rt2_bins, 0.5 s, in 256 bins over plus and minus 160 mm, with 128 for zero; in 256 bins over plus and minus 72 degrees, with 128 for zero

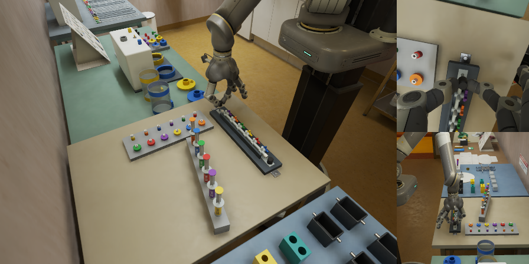R 425 -4 70, 1 0 -100, -96 -27 -1, 11, tips 0 -18 175, 30 99 175, 0 16 177, -30 99 175. Base. Camera 727 634 599, -22 -68 -70, -94 34 -4

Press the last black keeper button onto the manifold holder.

0 128 127 123 127 128 128 254 128 128 128 128 128 128 128 128 128 128 128 128 128 128 128
